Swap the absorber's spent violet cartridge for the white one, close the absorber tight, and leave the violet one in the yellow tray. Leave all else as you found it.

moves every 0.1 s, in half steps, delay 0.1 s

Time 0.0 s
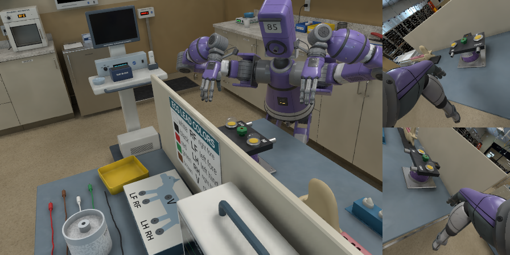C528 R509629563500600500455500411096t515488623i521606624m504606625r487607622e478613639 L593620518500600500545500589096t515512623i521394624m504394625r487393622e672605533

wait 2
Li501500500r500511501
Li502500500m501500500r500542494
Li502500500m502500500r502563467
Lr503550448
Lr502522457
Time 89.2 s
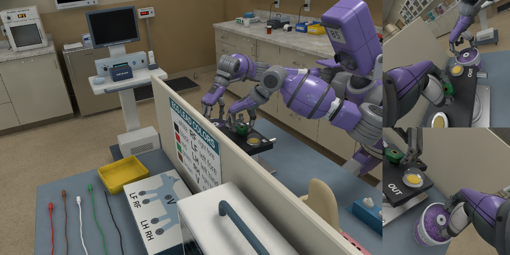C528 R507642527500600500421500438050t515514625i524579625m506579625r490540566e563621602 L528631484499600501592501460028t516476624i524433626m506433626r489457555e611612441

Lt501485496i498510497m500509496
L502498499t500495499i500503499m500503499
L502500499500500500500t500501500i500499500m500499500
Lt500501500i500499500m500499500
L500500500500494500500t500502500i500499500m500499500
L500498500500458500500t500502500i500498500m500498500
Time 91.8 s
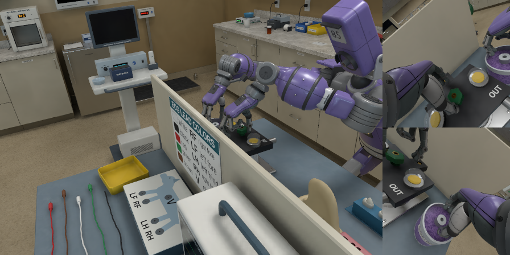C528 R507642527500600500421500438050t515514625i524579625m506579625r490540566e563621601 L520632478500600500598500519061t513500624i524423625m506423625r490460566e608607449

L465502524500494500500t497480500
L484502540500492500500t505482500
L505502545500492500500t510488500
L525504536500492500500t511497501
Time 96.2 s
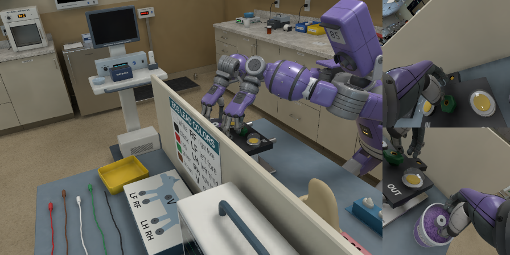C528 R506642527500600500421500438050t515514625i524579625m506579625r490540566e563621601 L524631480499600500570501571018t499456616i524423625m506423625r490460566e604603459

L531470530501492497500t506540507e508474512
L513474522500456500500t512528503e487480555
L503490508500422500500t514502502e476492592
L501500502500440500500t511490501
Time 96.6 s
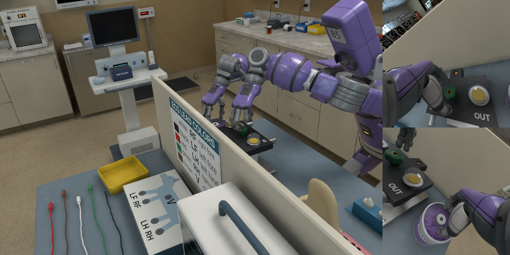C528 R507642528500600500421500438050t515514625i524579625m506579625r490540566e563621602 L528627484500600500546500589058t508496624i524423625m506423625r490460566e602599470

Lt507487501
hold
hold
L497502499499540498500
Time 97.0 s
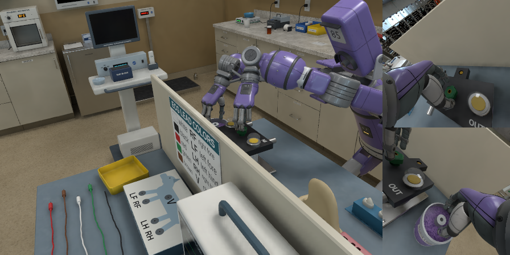C528 R507642527500600500421500438050t515514625i524579625m506579625r490540566e563621601 L528627484500600500537500593045t515483624i524423625m506423625r490460566e602599473

L496504498499572498500
L495520486500556500500
L490536478
L494530470
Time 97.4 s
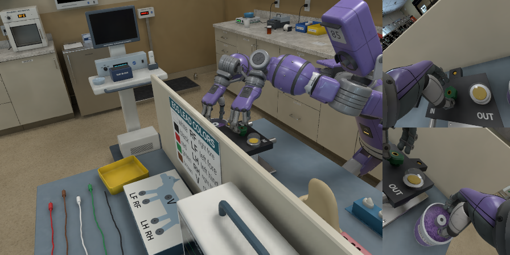C528 R507642527500600500421500438050t515514625i524579625m506579625r490540566e563621601 L527631482500600500567500575048t515486625i524423625m506423625r490460566e604602460

L501512463500500500500e513504469
L492504457t500493499e511500480
L477502460500500500500t500489499
L462502477t502485499
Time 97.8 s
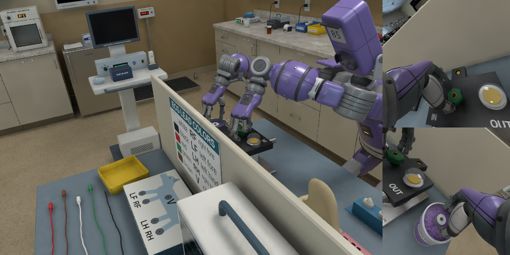C528 R507642527500600500421500438050t515514625i524579625m506579625r490540566e563621601 L525632475501600500567500574053t509491624i524423625m506423625r490460566e605602457

L457502501501500502500t507485500
L467500526
L480500541498502501500t509497500
L502500542t507503501
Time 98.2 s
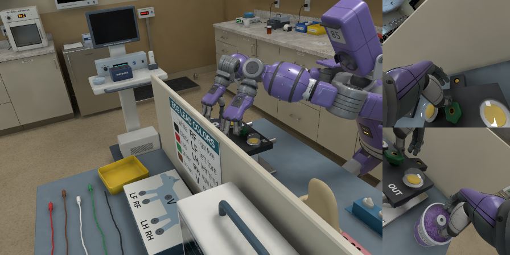C528 R507642527500600500421500438050t515514625i524579625m506579625r490540566e563621601 L518632477500600500568500573033t514472623i524423625m506423625r490460566e602603464

L522502538t505508501
L536502521t501512502
L542502500t496514502
L535500476502502499500t493513502e520494455
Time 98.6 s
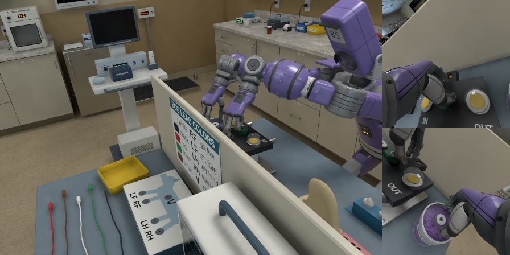C528 R506642528500600500421500438050t515514625i524579625m506579625r490540566e563621602 L524632483500600500568501573041t526479624i524423625m506423625r490460566e603603461

L520500459t492509501e520494459
L498502455t491502500
L477502460t490493500
L462502477498500501500t491486500
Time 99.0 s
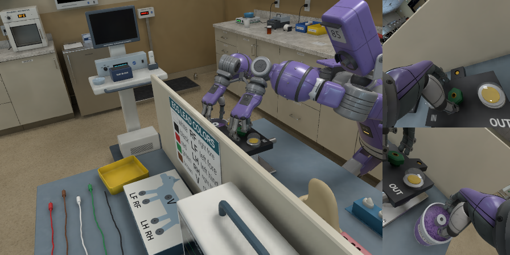C528 R507642527500600500421500438050t515514625i524579625m506579625r490540566e563621602 L525632475501600501569499572062t513500624i524423625m506423625r490460566e605603456

L457502498498500501500t498480500
L464500522t506480500
L479502539500500500500t513482500
L499502547t519488501
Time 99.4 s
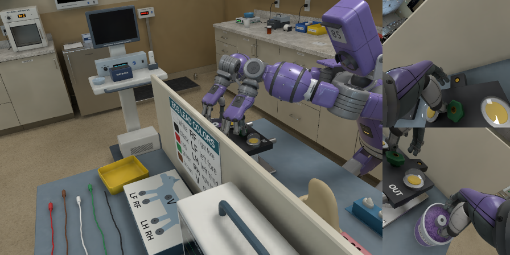C528 R507642527500600500421500438050t515514625i524579625m506579625r490540566e563621601 L519632476501600500570500572040t496478621i524423625m506423625r490460566e603603463

L516504547501500502500t522495502
L527504535t525503504
L531500527t528512505
L530482533500500500500t525520506
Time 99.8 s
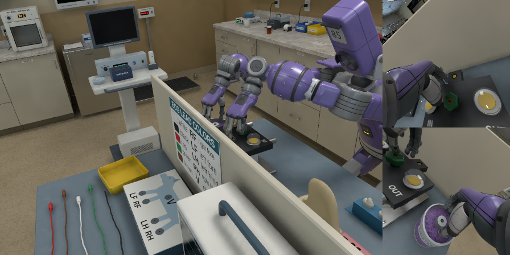C528 R507642527500600500421500438050t515514625i524579625m506579625r490540566e563621601 L524632479500600500570500571020t503458618i524423625m506423625r490460566e604603460

L524466542500494500500t524528507e504472519
L515472543502456499500t521535507e488472567
Rt500501500 L506488523499422498500t510524503
L501498502500438500500t492504500
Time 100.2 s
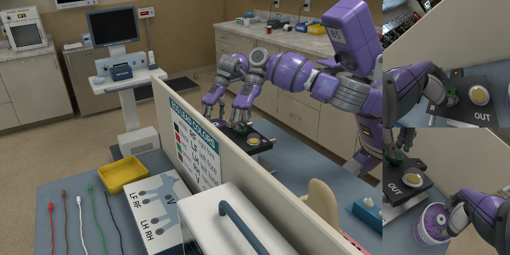C528 R507642528500600500421500438050t515514625i524579625m506579625r490540566e563621602 L528627485500600500547500588050t528488625i524423625m506423625r490460566e602599470

Lt487496500
Lt490494499
Lt495496500
L499504503i500502500m500502500
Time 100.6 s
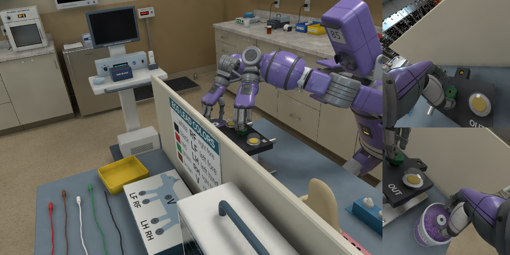C528 R507642527500600500421500438049t515515625i524579625m506579625r490540566e563621601 L528627484500600500537500593045t516483624i524423625m506423625r490460566e602599473

L498522501t499496500i500504500m500504500
L499536498t500495500i500504500m500504500
L499528498i500504500m500504500
Lt500496500i500504500m500504500
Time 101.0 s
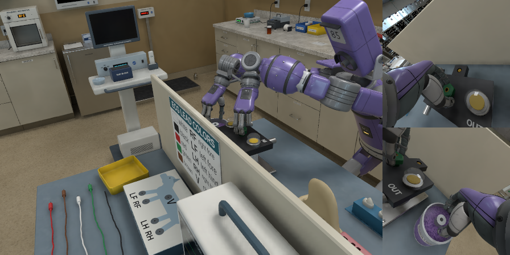C528 R507642527500600500421500438049t515515625i524579625m506579625r490540566e563621601 L528632484500600500537500593036t515479624i524428625m506428625r490460566e601601470

Lt500496500i500504500m500504500
Lt500496500i500504500m500504500
Lt499500500i500499500m501500500
L500500500500504500500t501487497i499505499m500506498r500500499
L500500500500532500500t502472491i498512497m500512496r500500497
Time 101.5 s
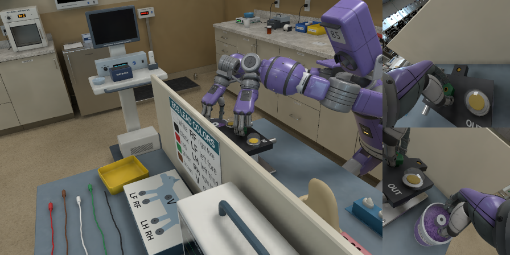C528 R507642527500600500421500438049t515515625i524579625m506579625r490540566e563621601 L528632484500600500538500592030t515476624i524430625m506431625r490460566e601601470

L500500500500562500500t504463485i498518495m499517493
L500500500500576500500t503465486r500500497e527502423
L498500501500580500500t500464485i498519494m500517493r500500497
L497500502500582500500t497465485
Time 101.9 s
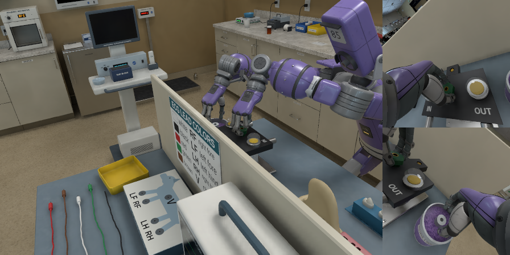C528 R507642527500600500421500438049t515515625i524579625m506579625r490540566e563621601 L528632484500600500577500563026t522473624i523431625m505434624r490460562e606602455

L497500502500578500500t494465485m501515494r500500497e527520440
L498500504501558502500
L498498504503542501500t490465485r500499497
L498500501500492500500
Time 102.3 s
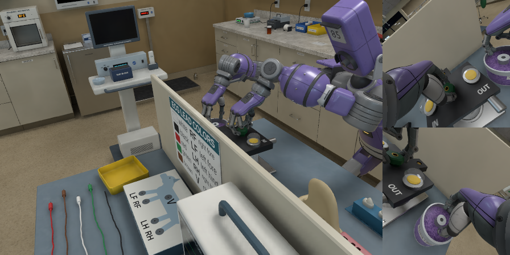C528 R507642527500600500421500438049t515515625i524579625m506579625r490540566e563621602 L528632483500600500597500526025t525473624i522431625m505435624r490460559e610606446

Lt487465485r500499498
L499500503
hold
Lt488465485i499519494r500499499
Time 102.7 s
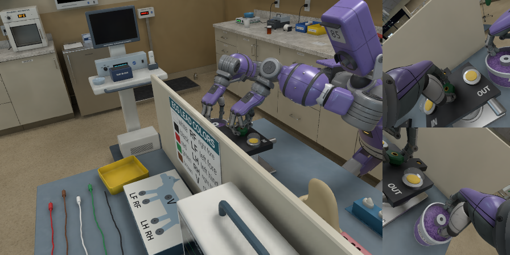C528 R507642527500600500421500438049t515515625i524579625m506579625r490540566e563621602 L528632484500600500593500535026t523473624i523431625m505434625r490459557e609605448

R500502500t500503500i500497500m500496500 Lt491474491i500514497m500511496
R500514500t500505500i500495500m500495500 Lt497492498i500504499m500503499
R500528500t500505500i500495500m500495500 L500502500t500501500i499499500m500499500r500501501
R500532500t500505500i500495500m500495500 Lt500501500i499499500
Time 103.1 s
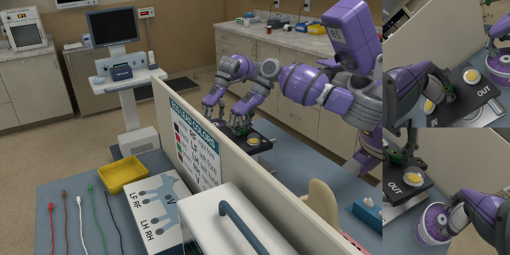C528 R507645527500600500421500438041t515519625i524575625m506574625r490540566e563623602 L528632484500600499594500535028t524475624i523430625m505433625r490458556e609605448

R500526500t500505500i500496500m500495500 Lt499502500i500498500m500498500
R500514500t500505500i500496500m500495500 Lt499502500i500498500m500498500
Rt500505500i500496500m500495500 L500496500t497507500i500494500m500494500r500500502
Rt500505500i500496500m500495500 L500478500t495508500i500493500m501492500r500501505
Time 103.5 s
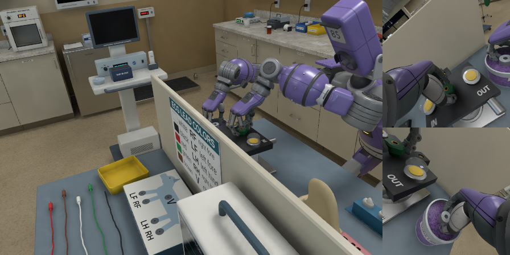C528 R507648527500600500421500438029t515525625i524569625m506568625r490540566e563624603 L528632484500600499594500535035t523478624i523427625m505429625r490459557e609605448

Rt500505500i500496500m500495500 L503460498t494505500i501496500m501495500r500501506
Rt500505500i500496500m500497500 L517452496500498500500t495502500i501500500r500501506
Rt500502499i499500500m500498499 L538452491t497500500r500500504
Rt501511497i499496499m500494498r500500499 L566462483500498500500t498500500
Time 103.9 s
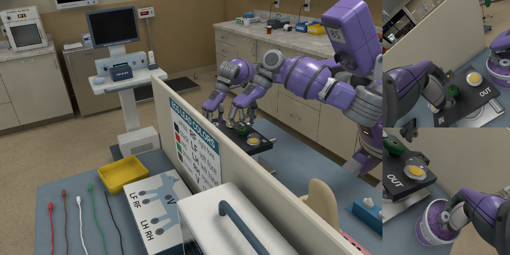C528 R507648527500600500421500438024t515527625i524567626m506566626r490540566e563624603 L532623483500600500594500535045t516483624i524423625m506424625r490460565e611601447

Rt502520494i499492498m500490496r500500497 L588474476500496500500
Rt502525492i499488497m499488495 L598484473r500500501
Rr500500497 L601490474501496497500
Rt502524491i498488496m499487495r500500497 L600494472501496497500e562498449
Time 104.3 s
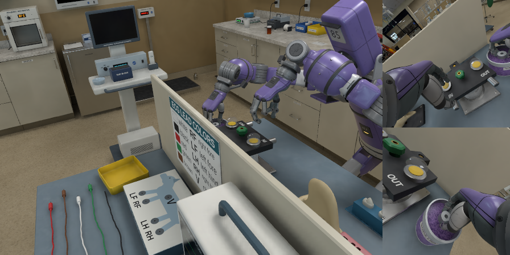C528 R507648527500600500421500438021t515529624i524566625m506564625r490540562e563624603 L552619477499600500593501538045t515483624i524424625m506424625r490460566e622600435

R500496500t502517495i499491498m500491497 L600494472501496497500e565498453
R503478501500502500500r500500497 L602494471501496497500e564502456
R512460504500504500500t501517495 L603490473499496498500e565502457
R540444511500508500500t501520494i498490497m500490496r500501497 L604492474499496498500e566504462
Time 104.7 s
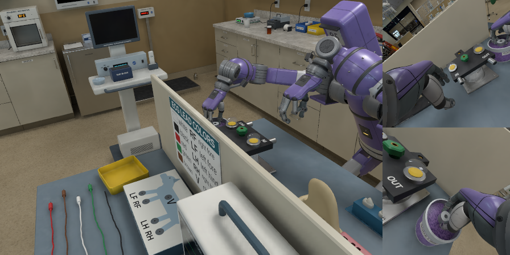C528 R508645528500600500421500439021t515529624i525566626m506564626r490540559e563624603 L574617471500600499591501541045t515483624i524424625m506424625r490460566e636600425

R567432519498514501500t502522492i498488496m500489495 L602492475502496499500e569502467
R583438525500516500500t502524492i498487496m500488495 L601494474
R589450526500516500500t502524491r500501499 L592494475501496497500
R594458527500516500500 L574494480
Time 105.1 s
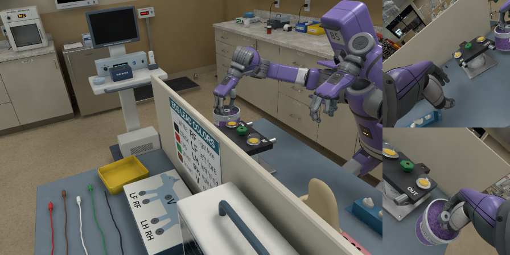C528 R524634532500600500414499448020t515529624i525566626m506564626r490541557e566619610 L594616465499600500590501543045t515483624i524424625m506424625r490460566e651602418

R595458529500514500500r500501499 L552496488
R595458529502514499500 L527498493
R593460528501516497500
R594460527501516497500e516468513
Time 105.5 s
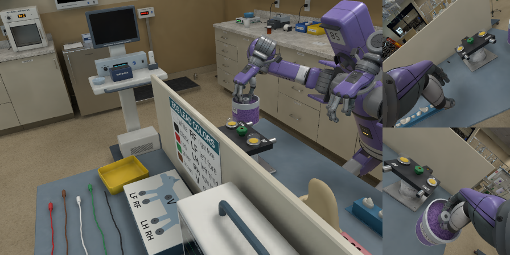C528 R544626538499600500409499458020t515530624i525566626m506564626r490542556e570614615 L601615464500600500590500543045t515483624i524424625m506424625r490460566e656603416

R594458527502516499500e517462510
R591458527502514499500e515462504
R585462524499514498500e517462503
R567470519499512498500
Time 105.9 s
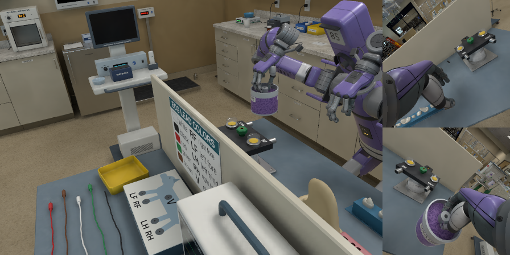C528 R564618544499600499405499468020t514530624i525566626m506564626r490542556e574606617 L601615464501600500590500543045t515483624i524424625m506424625r490460566e656603416

R548478513502508499500
R525488507
hold
hold
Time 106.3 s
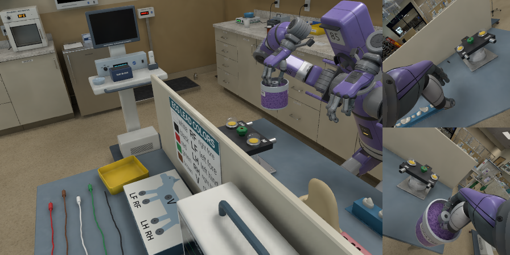C528 R570616546499600500404499472020t514530624i525566626m506564626r490542556e575603617 L601615464500600500590500543045t515483624i524424625m506424625r490460566e656603416

hold
Rt504523492i497487496r500501500
B497497495
B493491487
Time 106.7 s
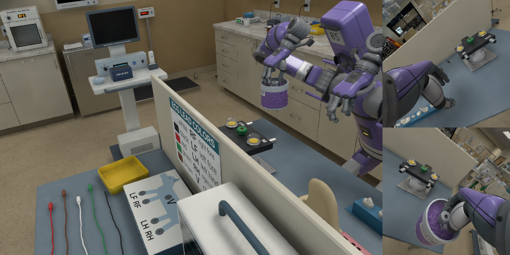C528 R570616546500600500404500472020t515529624i524566626m506564626r490543556e576603617 L601615464501600500590500543045t515483624i524424625m506424625r490460566e655603417

R502494503 B488484479
B484479472
B481474465
B478471459
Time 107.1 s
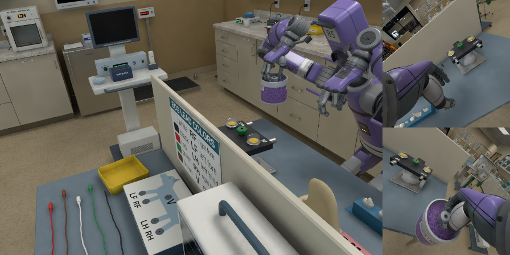C528 R574616565500600500402500480020t516529624i524566626m506563626r490543556e585603635 L598615481501600500593500536045t515483624i524424625m506424625r490460566e648603429

B475468455
Rt501524491i498486495m500489495 L503500501 B473466452
B473466452
B473467453
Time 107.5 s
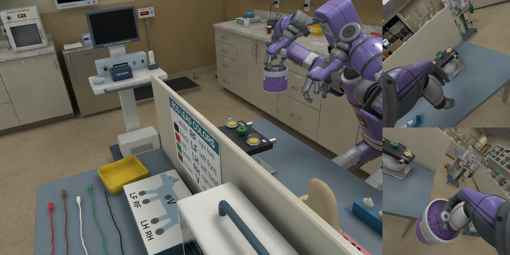C528 R583616593500600500400500492020t515529624i524566625m506563626r490543556e600603657 L596615506501600500597500524045t515483624i524424625m506424625r490460566e641603445

B475469456
B477471459
B480474463
B484478469
